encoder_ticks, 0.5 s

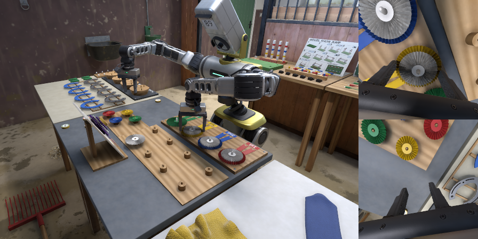R joints 131 72 -123 104 -77 93 -12, 400 -381 120, 0 0 -100, 64 -77 0, 48. L joints 105 23 -105 124 -83 75 -33, 305 43 35, 0 0 -100, 76 -65 0, 95. Torso joints 312. Base. Camera 893 721 537, -54 -71 -45, -80 60 0
3536,2869,648,3227,1171,3109,1917,48,3245,2312,856,3455,1103,2905,1677,95,312,0,0,2048

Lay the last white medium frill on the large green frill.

3486,2773,671,3220,1200,3058,1939,63,3286,2344,901,3459,1170,2947,1653,95,312,0,0,2048
